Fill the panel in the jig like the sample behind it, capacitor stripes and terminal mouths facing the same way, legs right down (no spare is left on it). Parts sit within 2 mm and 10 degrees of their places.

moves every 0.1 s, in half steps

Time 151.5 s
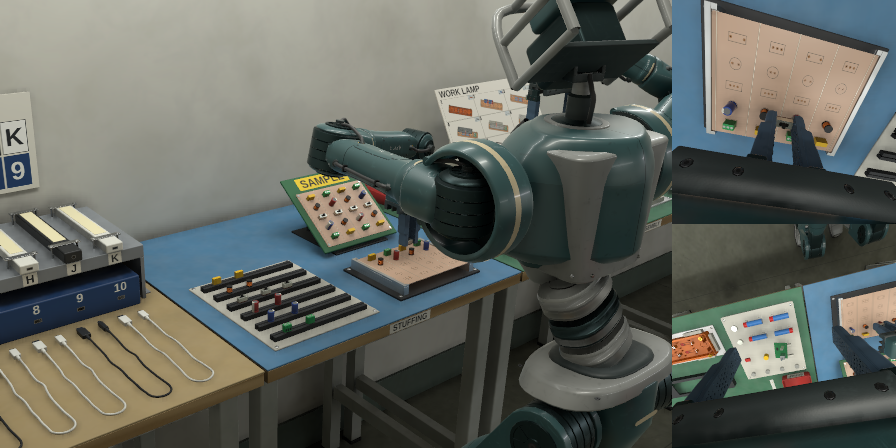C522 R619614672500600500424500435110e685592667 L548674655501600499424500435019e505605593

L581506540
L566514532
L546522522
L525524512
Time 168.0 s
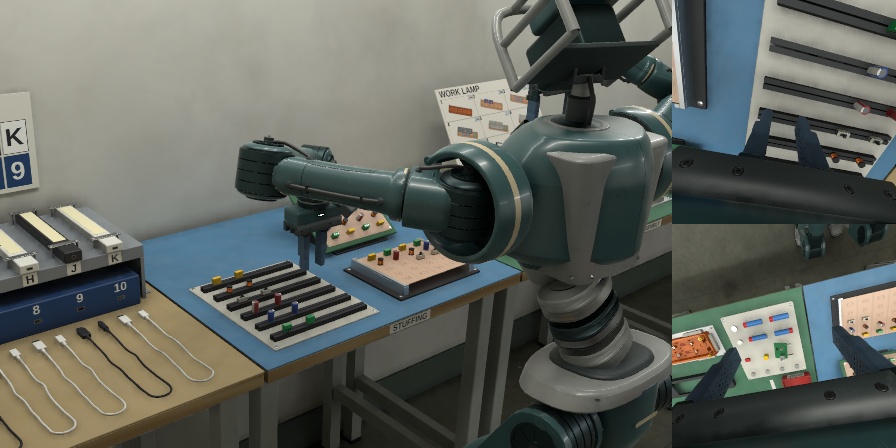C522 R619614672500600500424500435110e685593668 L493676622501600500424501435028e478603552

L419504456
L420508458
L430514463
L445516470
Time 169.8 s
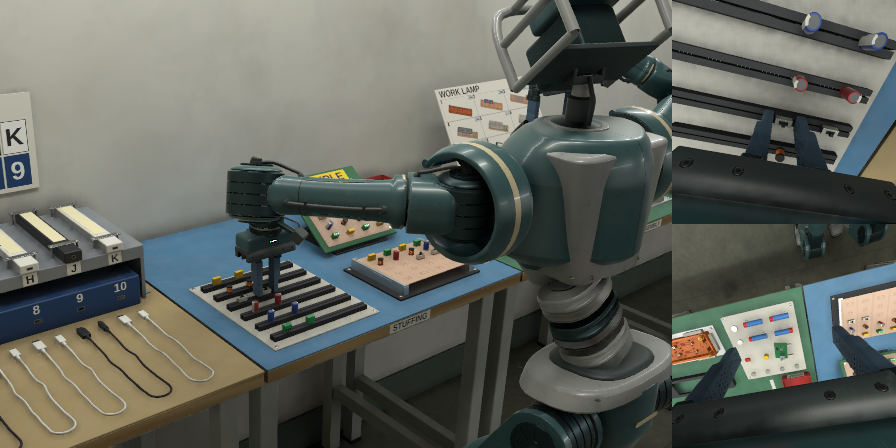C522 R619614672500600500424500435110e685593668 L473686611501600500424501435022e476608540

hold
L500502500500500500497
hold
L500500500500500500497
hold
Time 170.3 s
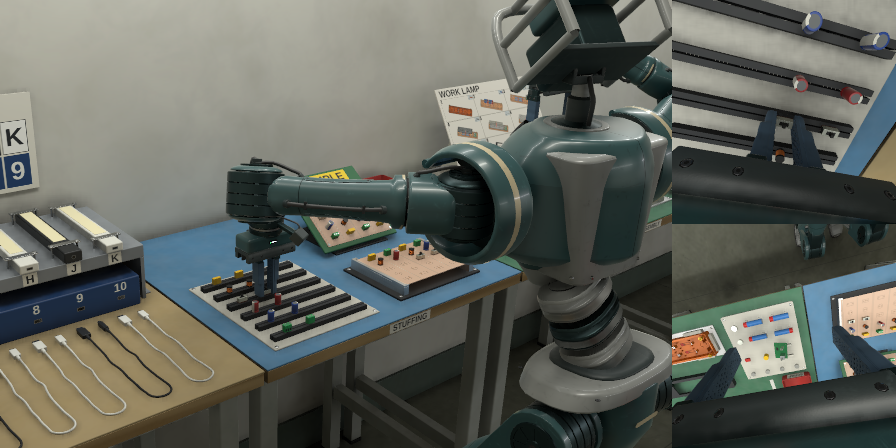C522 R619614672500600500424500435110e685593668 L473686611501600500424500435019e476608540

L500494500
L500486500
L503472501
L508456504
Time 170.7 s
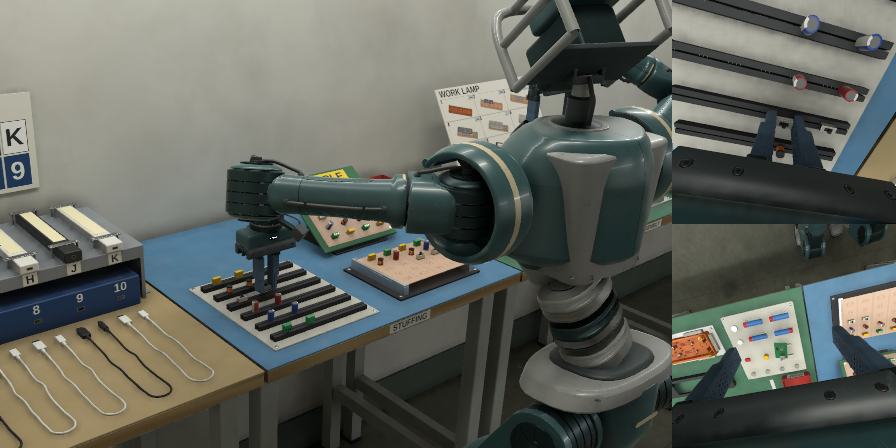C522 R619614672500600500424500435110e685593668 L474683611501600500424501435019e476606539

L520454510e501476502
L543466521e503478520
L564480533
L577492539
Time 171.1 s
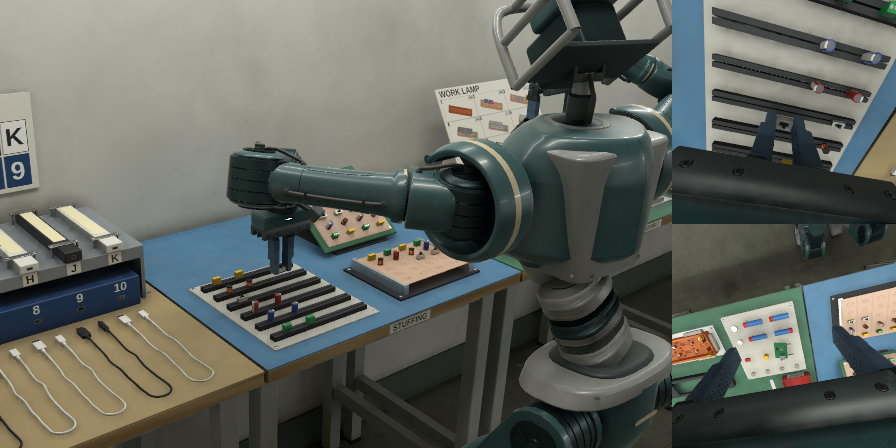C522 R619614672500600500424500435110e685593667 L480675614501600500424501435019e476602543

L585496543
L586500542
L585500543
L585500543e523492566
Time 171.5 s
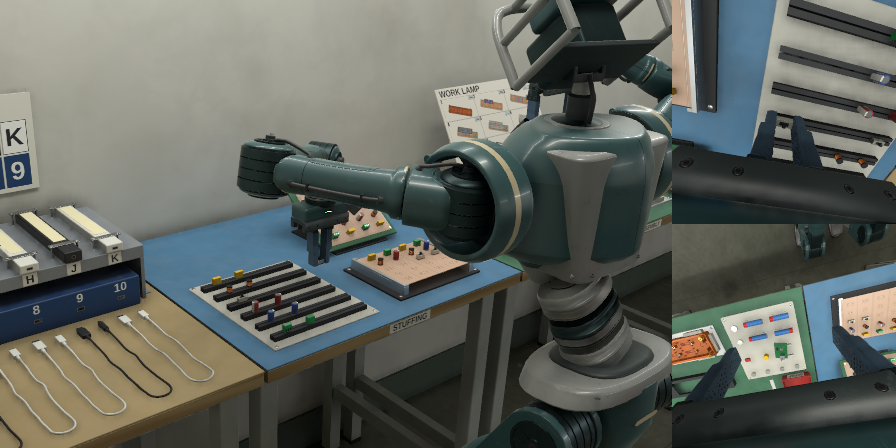C522 R619614672500600500424500435110e685593667 L501674625501600500424500435019e479602556

L586502542e528492569
L587500544e528504564
L585500545e532504563
L585500543
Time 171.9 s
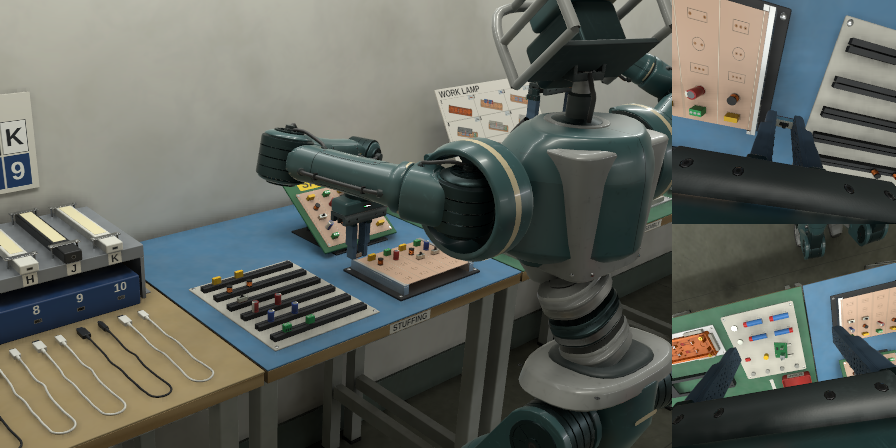C522 R619614672500600500424500435110e685592667 L520674635501600500424500435019e486602571

L586502542
L586504542
L576510537
L559516530
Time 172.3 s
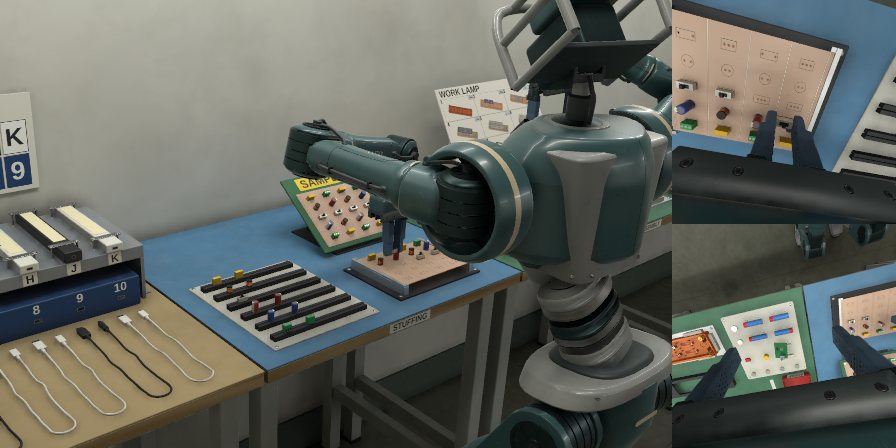C522 R619614672500600500424500435110e685593668 L537675643501600499424500435019e496604585

L539522520
L518524511
L508518504
L503510501
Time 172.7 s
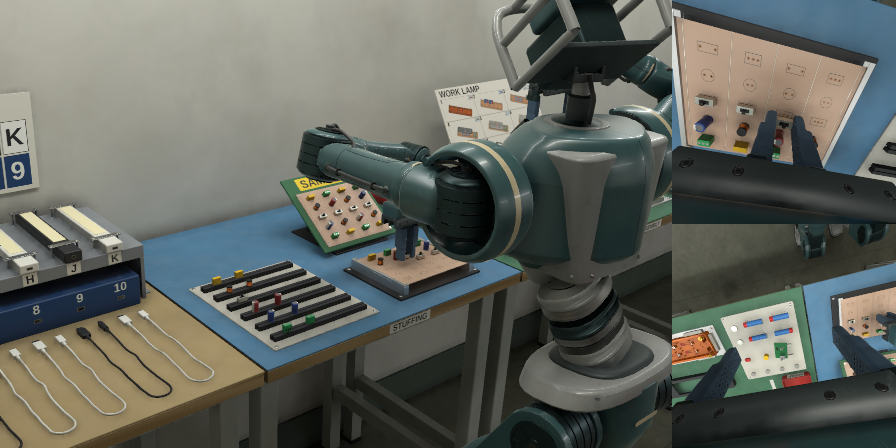C522 R619614672500600500424500435110e685593668 L544680647501600499424500435019e501607589

L500504500
hold
hold
hold
L500506500500500500494
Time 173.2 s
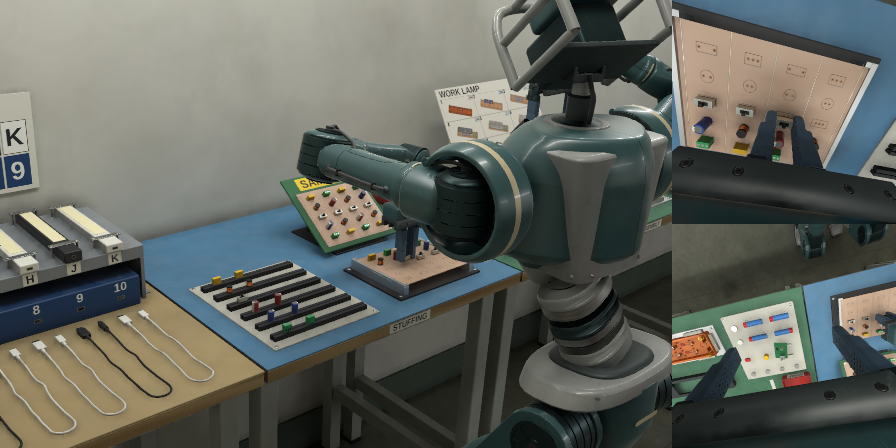C522 R619614672500600500424500435110e685593668 L544681647501600500424501435019e501607589

L500514500
L500512500
L500506500
hold
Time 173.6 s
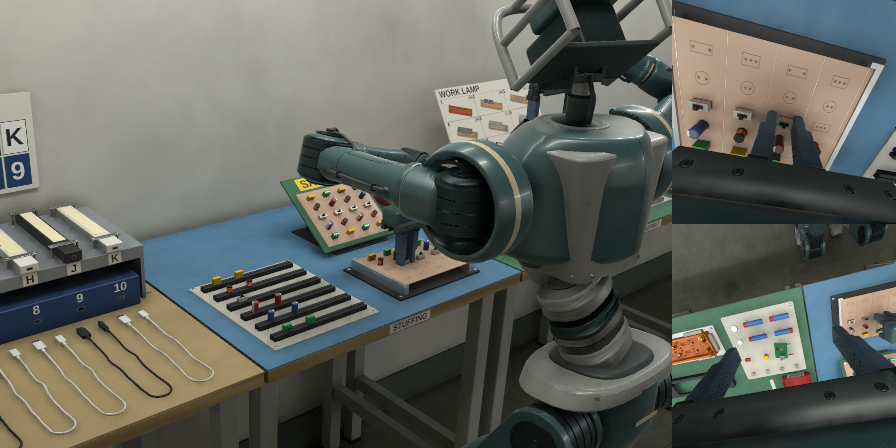C522 R619614672500600500424500435110e685593668 L544683647501600500424500435018e501608589

hold
L500502500500500500510
hold
hold
hold
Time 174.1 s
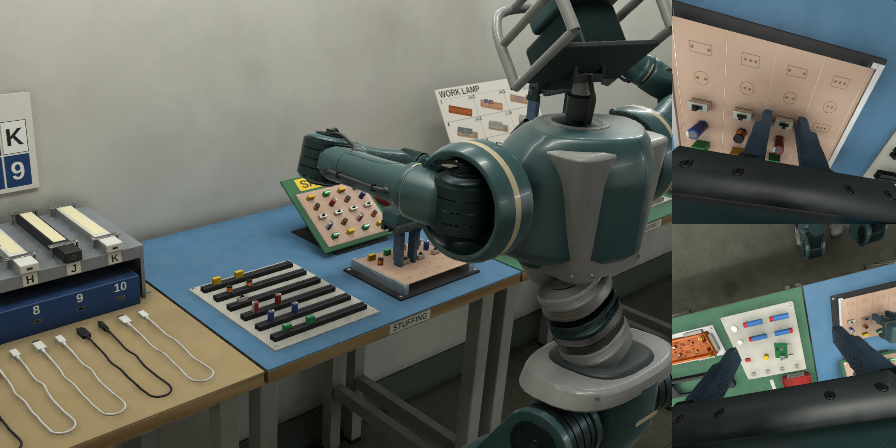C522 R619614672500600500424500435110e685593668 L544683647501600500424500435028e501608589

hold
hold
L500488500
L499476498
L494472496
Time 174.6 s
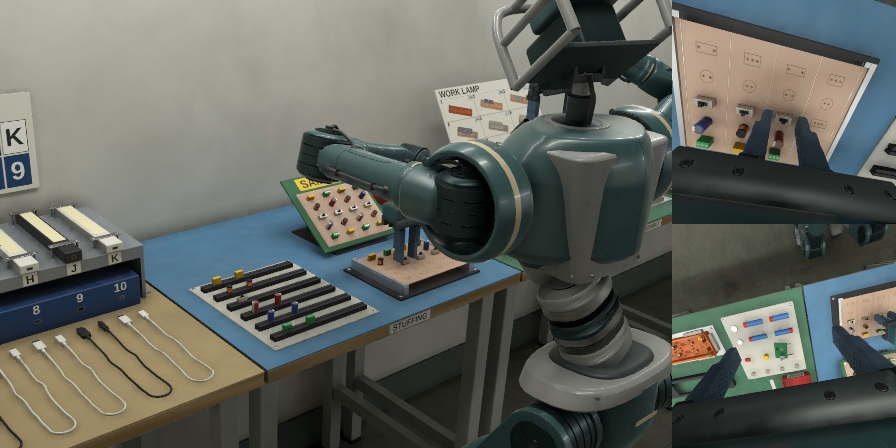C522 R619614672500600500424500435110e685593668 L544680647501600500424500435028e500607589

L487474492
L466480482
L445488470
L428494461
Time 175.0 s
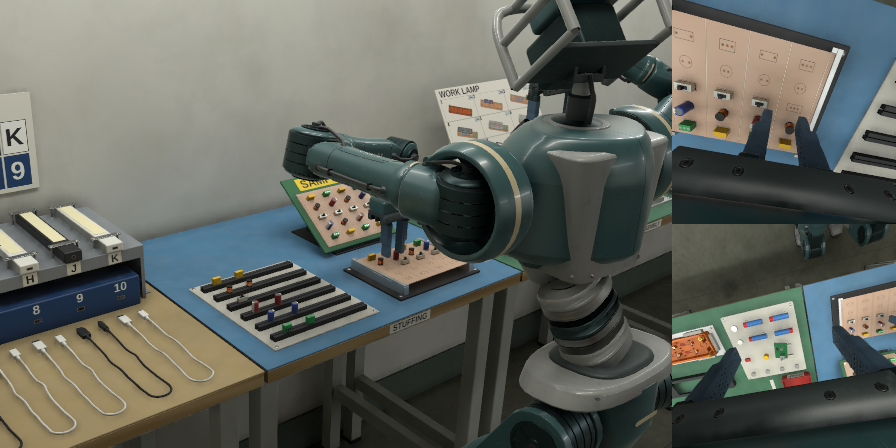C522 R619614672500600500424500435110e685593668 L535676642501600500424501435028e495604583

L417498457
L414500453
L414500453
L414500453e463492430
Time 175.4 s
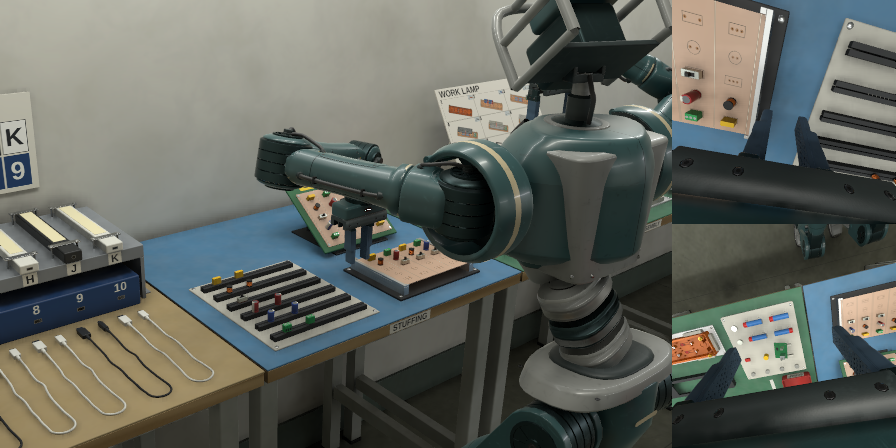C522 R619614672500600500424500435110e685593667 L516676631501600500424501435028e484603568

L414500453e471488434
L415500455
L417500455
L416498453
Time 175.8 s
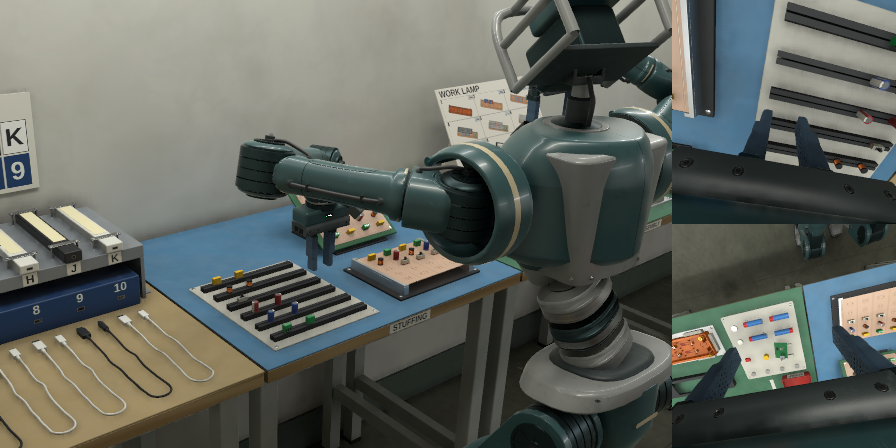C522 R619614672500600500424500435110e685593668 L497676621501600500424501435028e478602553

L416500453
L415500455
L414502453
L416504453
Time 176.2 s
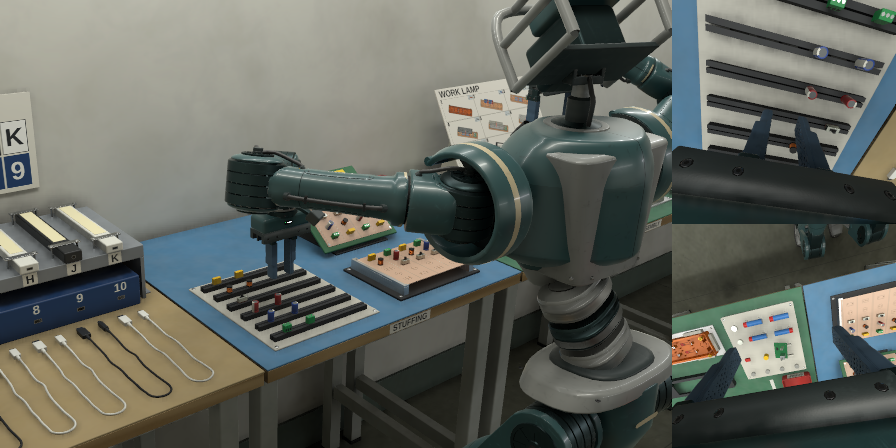C522 R619614672500600500424500435110e685593668 L478676610501600500424501435028e476603539

L419508454e497502454
L430514463e499500466
L443518471
L464518481
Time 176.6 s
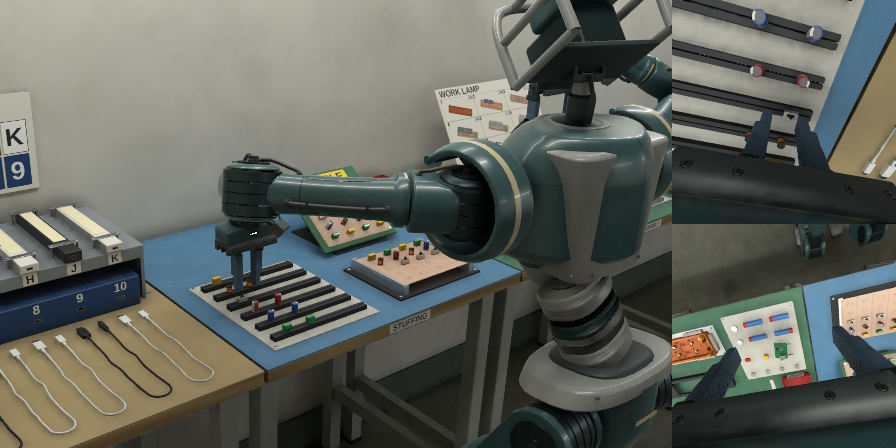C522 R619614672500600500424500435110e685593667 L464679602501600500424501435028e475604532

L482516489
hold
L500502500
hold
hold
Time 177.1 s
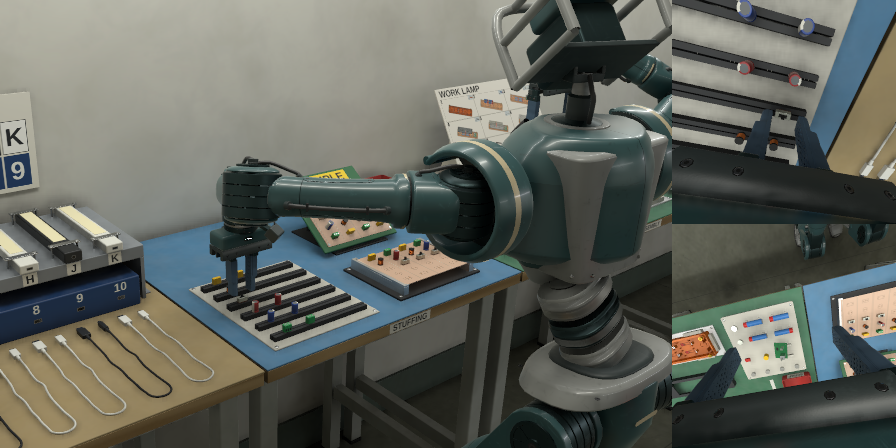C522 R619614672500600500424500435110e685593667 L463681601501600500424501435028e475605531

L501510502
L501520502
L500522500
L500518500501500502497
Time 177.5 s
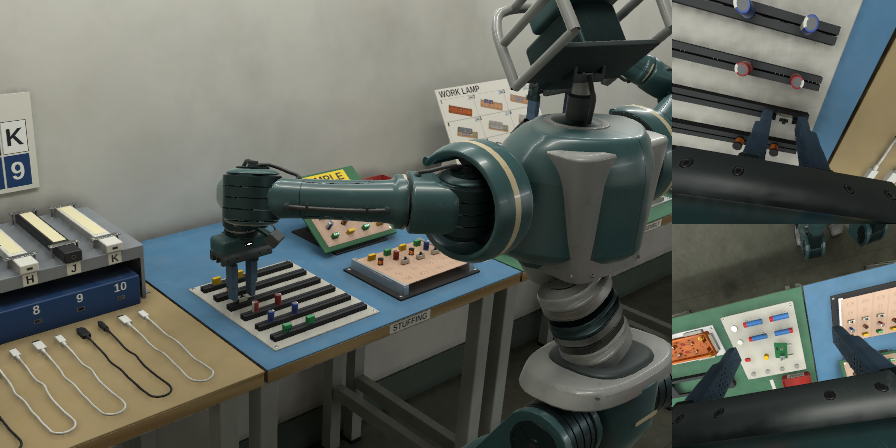C522 R619614672500600500424500435110e685593668 L463684602501600500424500435028e475606532

L500510500
L500506500500500500497
hold
L500500500500500500497
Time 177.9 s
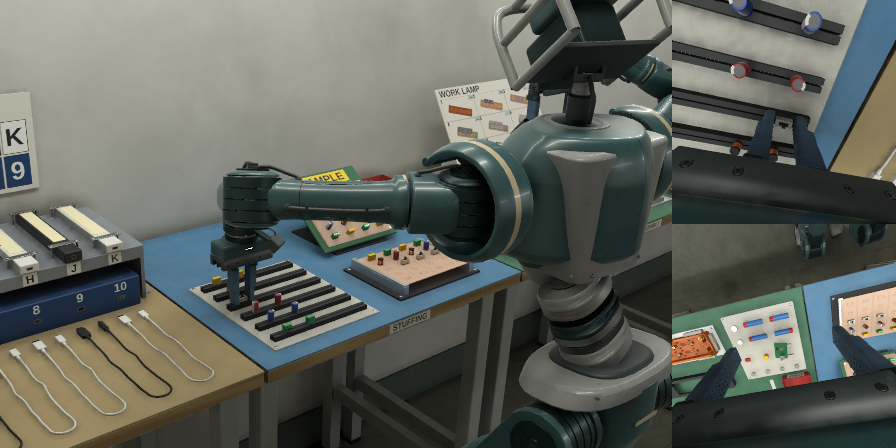C522 R619614672500600500424500435110e685593668 L463686602500600500424500435023e475607532

hold
L500500500500500500497
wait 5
L500502500
hold
hold
L500492500
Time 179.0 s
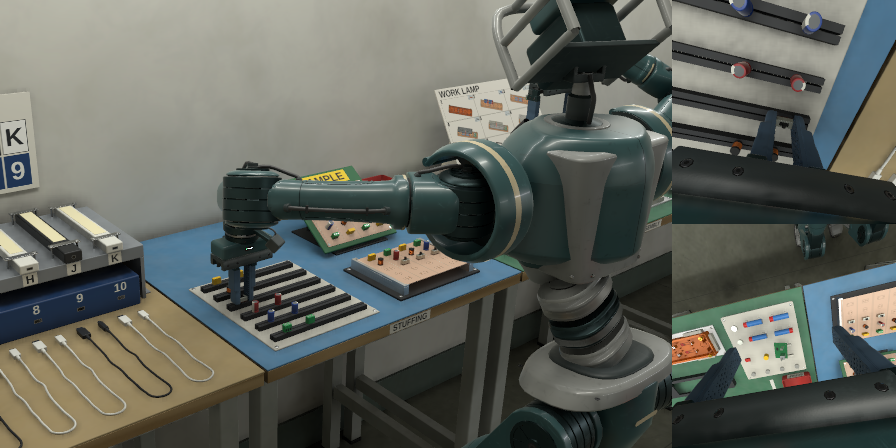C522 R619614672500600500424500435110e685593668 L463686602500600500424500435019e475607532

L500480500
L505462502
L513450508
L534458518
